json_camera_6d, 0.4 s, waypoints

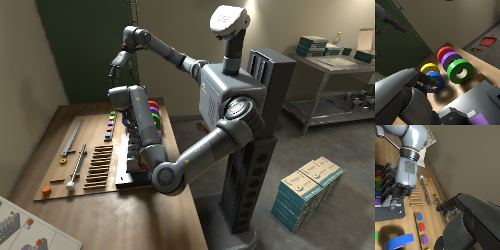R -309 -216 1036, -2 83 56, -58 45 -68, 96, tips 17 -13 122, 29 106 123, 6 107 125, -13 41 67. L -250 -9 966, 1 80 60, 20 59 -78, 71, tips 17 13 122, 29 -105 124, 6 -44 75, -13 -41 66. Base. Camera 673, 2 -83 -56
{"right": {"position": [-0.309, -0.216, 1.036], "rotation": [0.815, 0.338, -0.472, -0.580, 0.449, -0.680], "gripper": 0.096, "thumb": [0.017, -0.013, 0.122], "index": [0.029, 0.106, 0.123], "middle": [0.006, 0.107, 0.125], "ring": [-0.013, 0.041, 0.067]}, "left": {"position": [-0.250, -0.009, 0.966], "rotation": [0.980, -0.124, 0.157, 0.200, 0.589, -0.783], "gripper": 0.071, "thumb": [0.017, 0.013, 0.122], "index": [0.029, -0.105, 0.124], "middle": [0.006, -0.044, 0.075], "ring": [-0.013, -0.041, 0.066]}, "base": [0.000, 0.000, 0.000]}

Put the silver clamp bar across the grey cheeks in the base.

{"right": {"position": [-0.309, -0.216, 1.036], "rotation": [0.815, 0.338, -0.471, -0.580, 0.449, -0.680], "gripper": 0.071, "thumb": [0.017, -0.013, 0.122], "index": [0.029, 0.105, 0.123], "middle": [0.006, 0.044, 0.081], "ring": [-0.013, 0.040, 0.067]}, "left": {"position": [-0.250, -0.009, 0.966], "rotation": [0.980, -0.124, 0.157, 0.200, 0.589, -0.783], "gripper": 0.070, "thumb": [0.017, 0.013, 0.122], "index": [0.029, -0.105, 0.124], "middle": [0.006, -0.044, 0.075], "ring": [-0.013, -0.040, 0.066]}, "base": [0.000, 0.000, 0.000]}
